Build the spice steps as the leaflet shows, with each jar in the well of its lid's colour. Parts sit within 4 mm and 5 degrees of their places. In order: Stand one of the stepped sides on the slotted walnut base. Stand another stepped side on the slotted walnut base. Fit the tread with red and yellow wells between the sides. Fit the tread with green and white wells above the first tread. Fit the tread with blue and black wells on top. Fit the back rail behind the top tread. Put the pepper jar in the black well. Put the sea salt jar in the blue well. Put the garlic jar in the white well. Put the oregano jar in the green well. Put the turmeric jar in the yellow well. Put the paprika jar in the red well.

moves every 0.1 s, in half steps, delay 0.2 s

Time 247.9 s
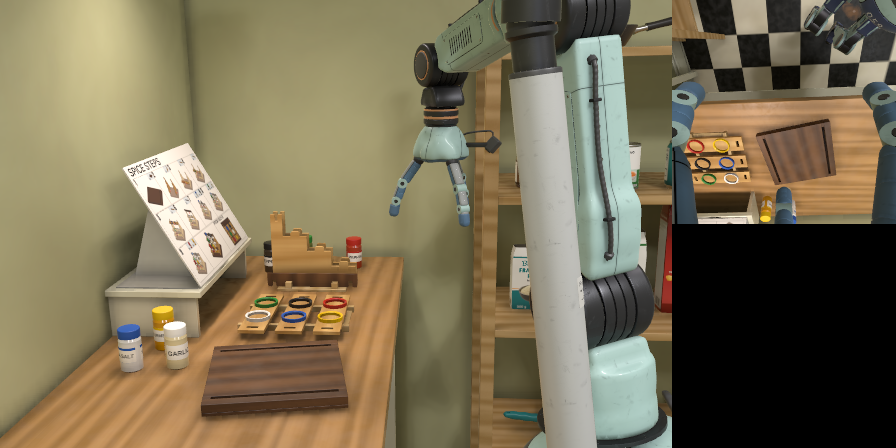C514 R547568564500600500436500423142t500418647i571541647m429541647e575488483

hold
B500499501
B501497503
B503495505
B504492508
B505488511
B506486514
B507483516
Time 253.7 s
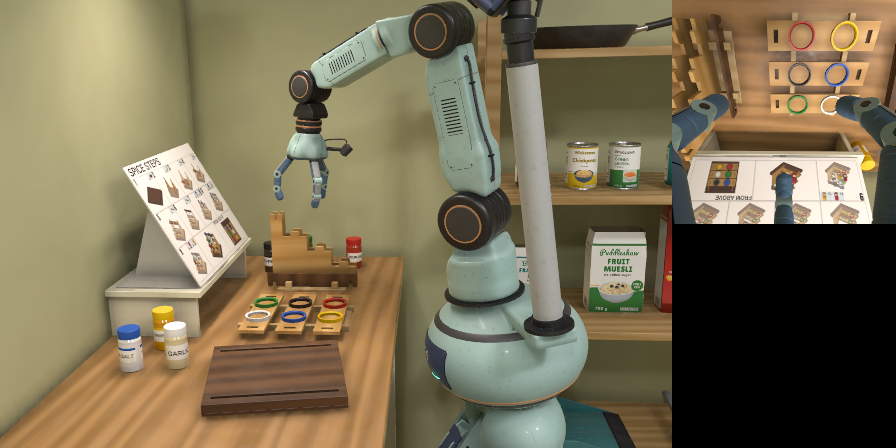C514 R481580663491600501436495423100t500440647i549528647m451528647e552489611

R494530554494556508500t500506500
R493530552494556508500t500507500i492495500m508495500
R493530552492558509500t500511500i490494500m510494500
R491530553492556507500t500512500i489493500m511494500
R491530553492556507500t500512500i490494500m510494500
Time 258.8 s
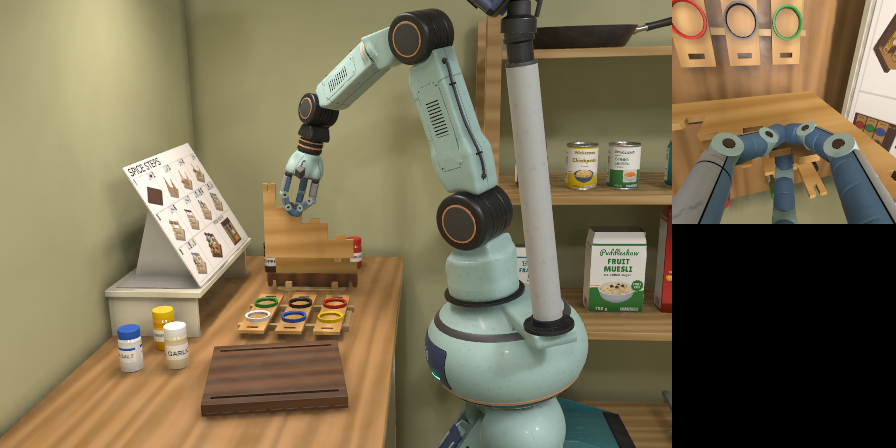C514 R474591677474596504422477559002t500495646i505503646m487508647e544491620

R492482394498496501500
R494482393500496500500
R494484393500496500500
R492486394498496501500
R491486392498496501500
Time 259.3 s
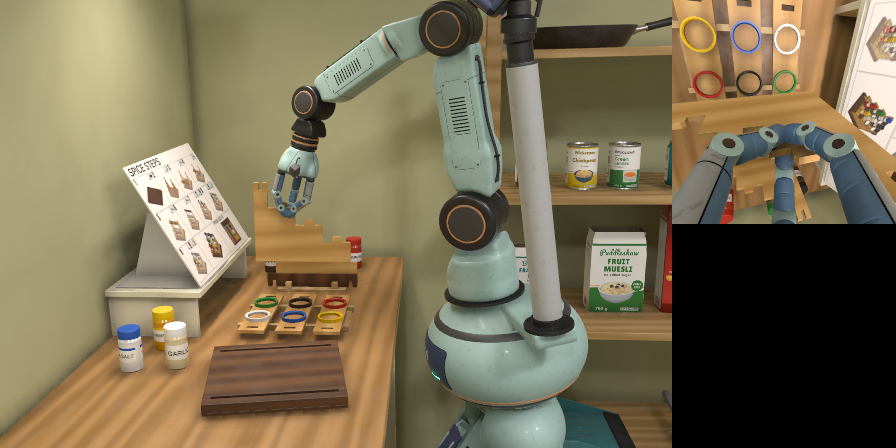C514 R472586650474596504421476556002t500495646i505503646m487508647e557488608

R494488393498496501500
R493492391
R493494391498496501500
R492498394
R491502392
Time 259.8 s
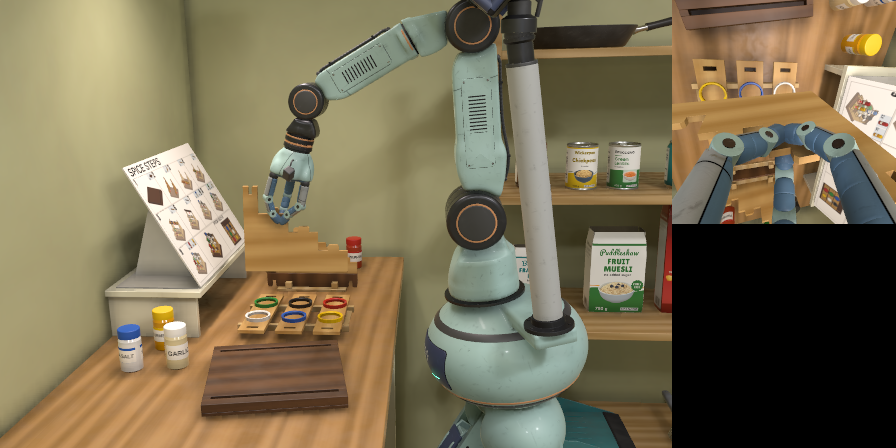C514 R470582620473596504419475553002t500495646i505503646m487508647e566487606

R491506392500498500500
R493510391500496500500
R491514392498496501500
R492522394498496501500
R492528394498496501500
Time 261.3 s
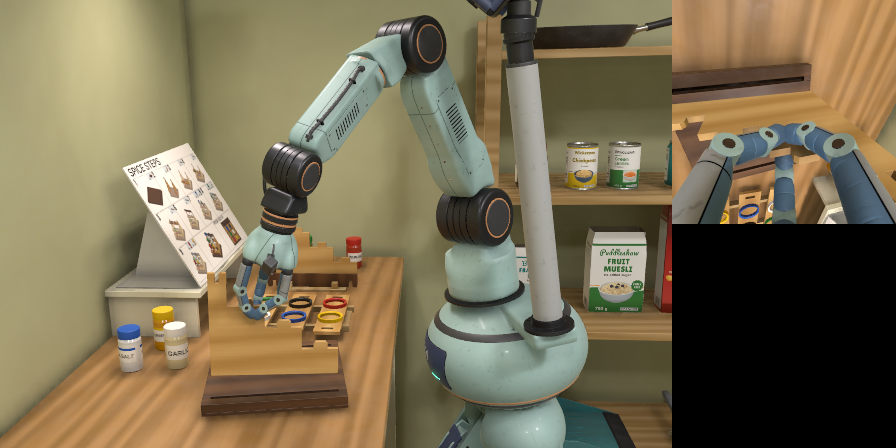C514 R464605538471596502415473545002t500495646i505503646m487508647e535496588

hold
hold
R498506494
R498512488
R499514490
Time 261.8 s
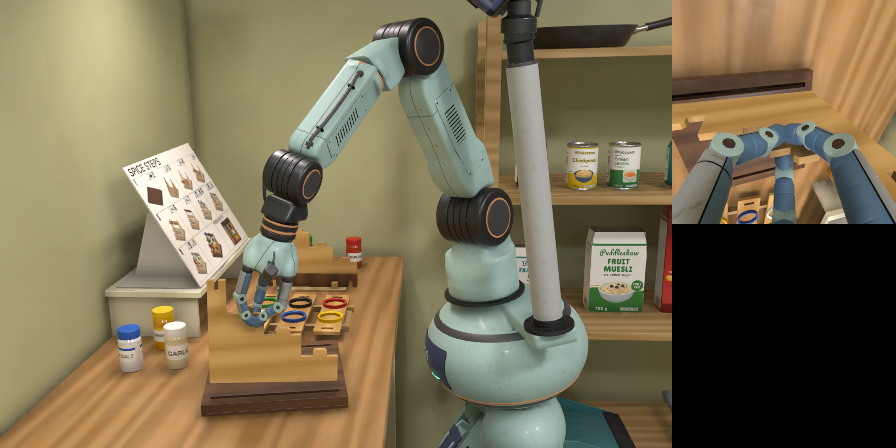C514 R464607537470596502415473544002t500495646i505503645m487508647e534497586

R499512498
R500510500
R502508499
R500506500
R499504503
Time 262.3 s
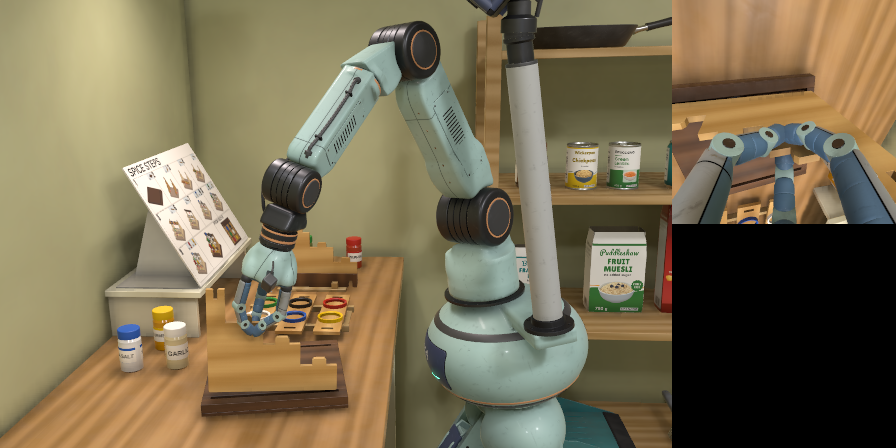C514 R463610535470596502415473544002t500495646i505503645m487508647e532499584

R501502502
R501502497
R501502497
R500502500
R499502503
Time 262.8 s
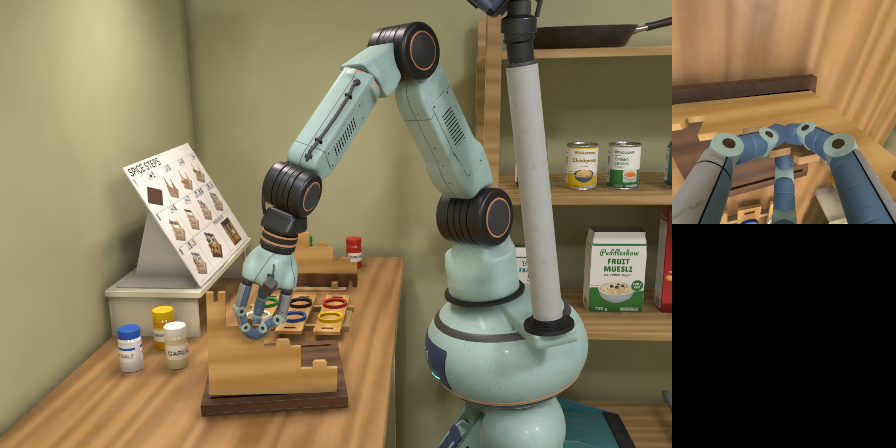C514 R464611535470596502415473544002t500495646i505503645m487508647e532499584

hold
hold
hold
R509502501499500503500
R515506502499500504500
R511508501
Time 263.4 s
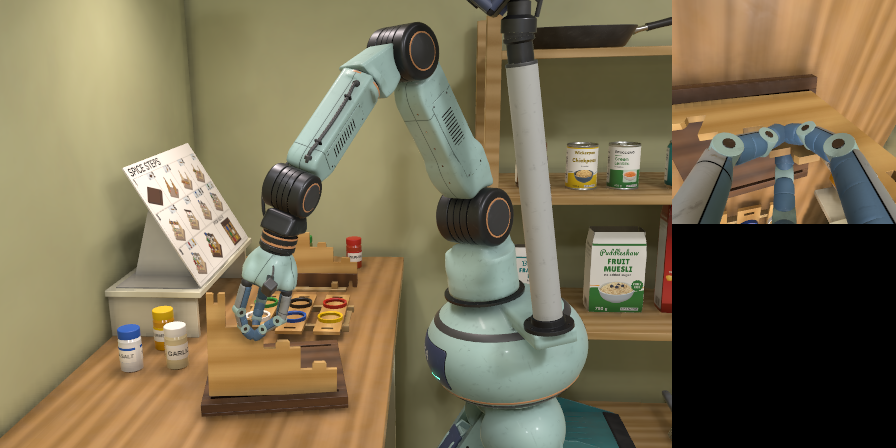C514 R463612535470596502415473544002t500495646i505503645m487508647e531499584

R500508500499500498500
R494508500500500494500
R491508499502500493500
R491508497500500494500
R491510497500500494500
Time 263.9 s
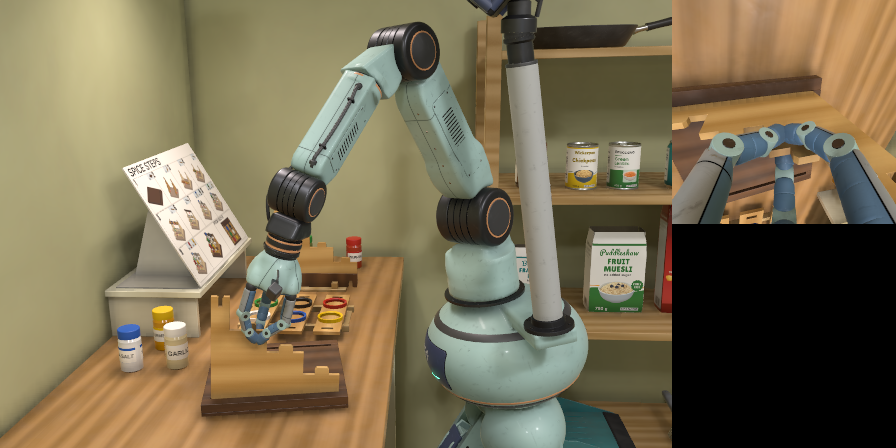C514 R465614535471596501415473544002t500495646i505503645m487508647e531500583

R493506498501500496500
R497504499
R498502501
Rm530482476
hold
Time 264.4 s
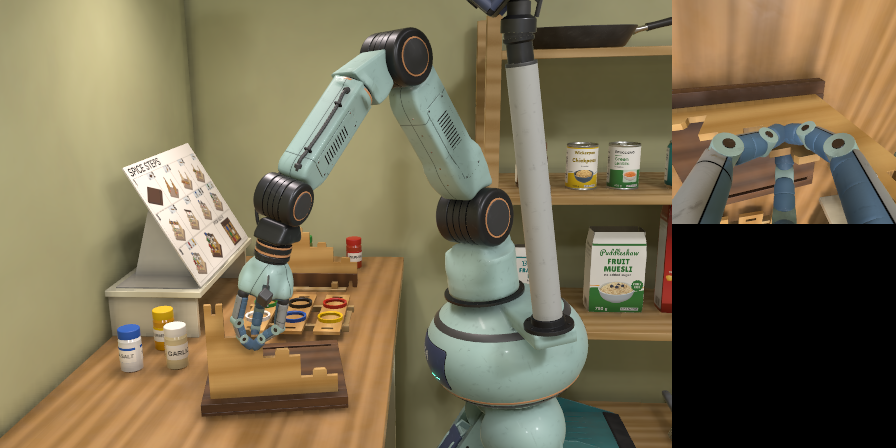C514 R463616535475597502413477544002t500495646i505503645m487508647e528502581

hold
R500502500t500512493i485491489m517490490
Rt500501500i499500500m501500500
Rt500498500i502501500m498501500
Rt500496500i503502500m497502500
Rt500488500i509505500m492504499
Rt500482500i514508500m486507499
Rt500486500m491505500
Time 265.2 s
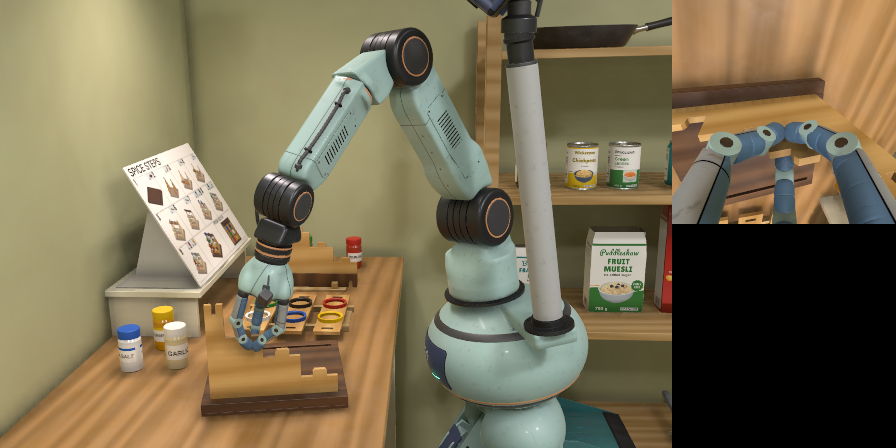C514 R463616535475597502413477544008t500492646i508505646m484510647e528502581

Rm499501500
Ri504502501m504498500
hold
hold
hold
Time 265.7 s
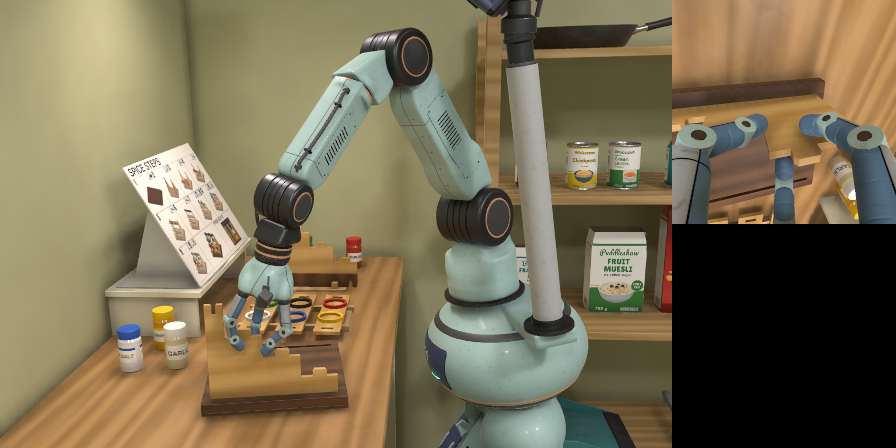C514 R463616535475597502413477544036t500475646i521512646m476514647e528502581

hold
hold
R500478500
R501456504t500501500i499500500
R505448522t500506498i491495496m508495497
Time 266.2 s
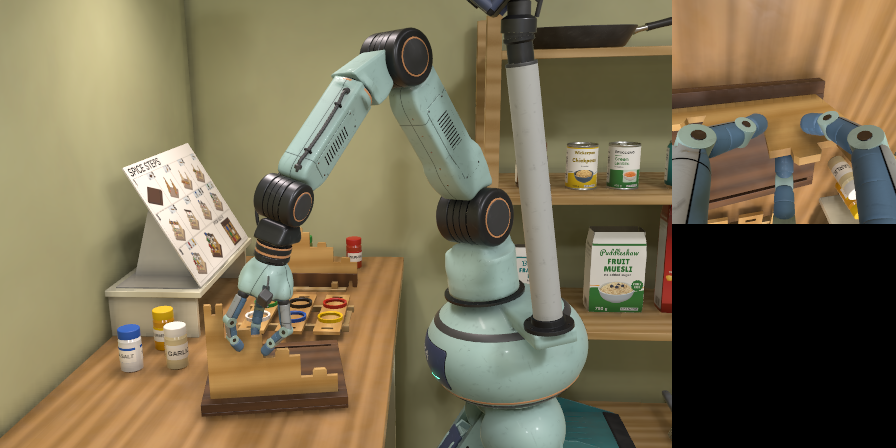C514 R463616535475597502413477544035t500475646i522513647m478513646e528502581

R508450546500502500500t500503500i497499500m502498500
R509454577500504500500t500508497i489493495m511494495
R512458599t500498501i502501501m498501501
R516466610500504500500t500498502m497502502
R515472615t500497502i506503503
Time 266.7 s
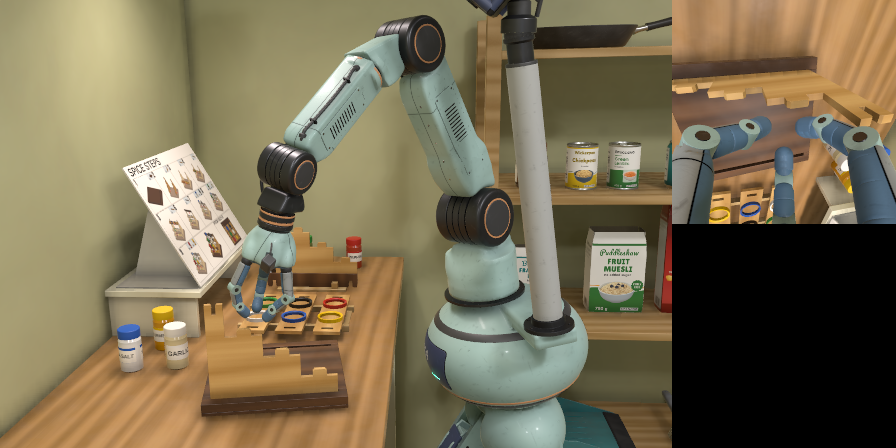C514 R464604545474597502414476546023t500480645i516510645m483510645e536495591

R513480615500504500500
R511484616
R512488618
R512492618501504497500
R509496617
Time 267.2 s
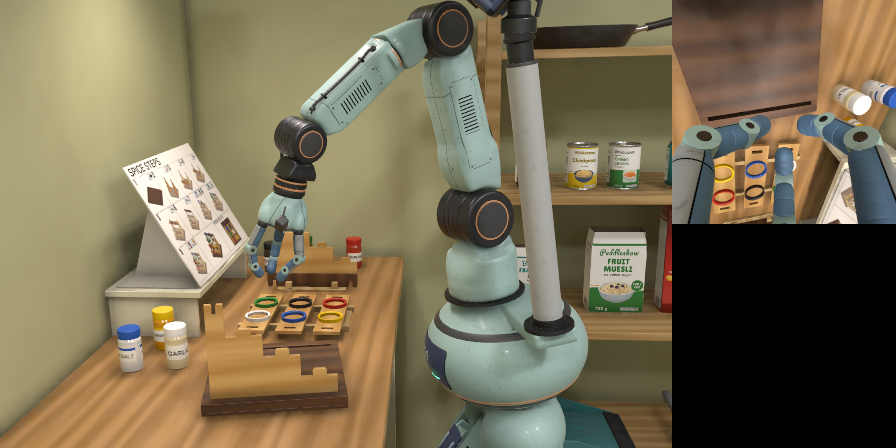C514 R468596576474597501416477548029t500478647i519511647m481511647e552489606

R507498617502504499500
R506502620
R507506622500504500500
R506508620
R504510618503504501500
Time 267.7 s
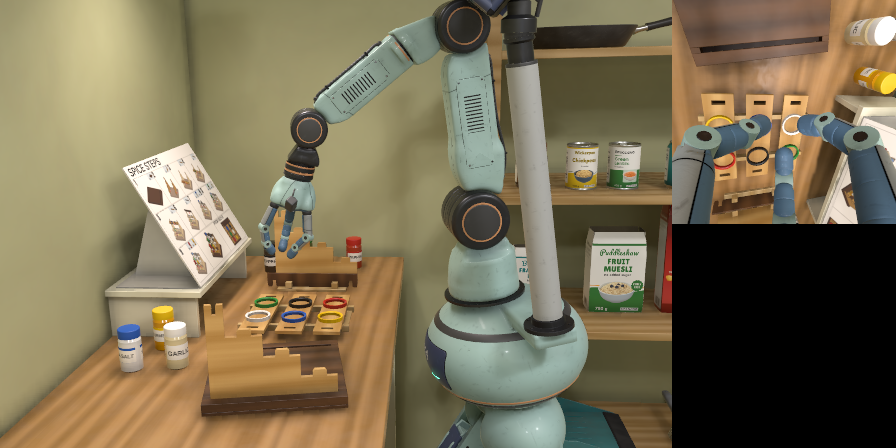C514 R471595609475597502417477550029t500478647i520511647m481511647e561488608

R504512618
R504512620502504499500
R502514621
R502514621502504499500
R504514620500506500500
